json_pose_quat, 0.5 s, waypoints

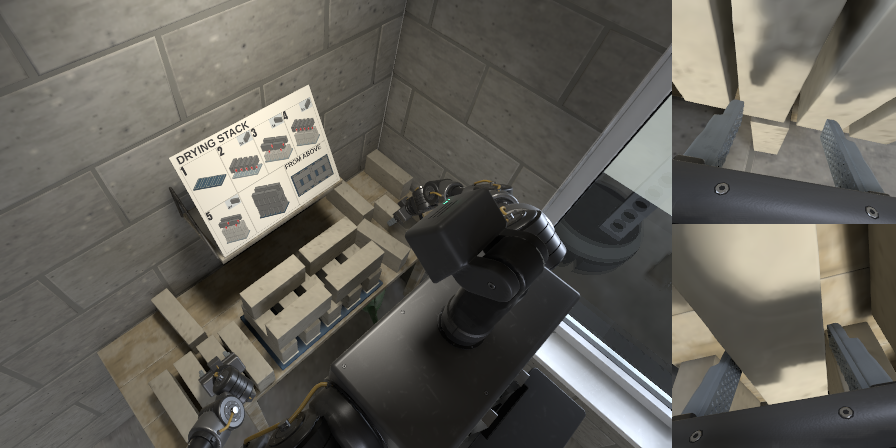R 505 -550 764, 39 -1 -92, 1 100 0, 74. L 472 271 824, 63 0 -78, -1 100 -1, 69. Base. Camera 32 297 2068, 38 -41 -83, -67 -74 5
{"right": {"position": [0.505, -0.550, 0.764], "rotation": [0.197, 0.006, 0.980, -0.003], "gripper": 0.074}, "left": {"position": [0.472, 0.271, 0.824], "rotation": [0.334, -0.006, 0.942, -0.001], "gripper": 0.069}, "base": [0.000, 0.000, 0.000]}

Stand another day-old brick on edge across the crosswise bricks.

{"right": {"position": [0.505, -0.549, 0.763]}, "left": {"position": [0.471, 0.329, 0.823], "rotation": [0.334, 0.000, 0.942, -0.003]}}
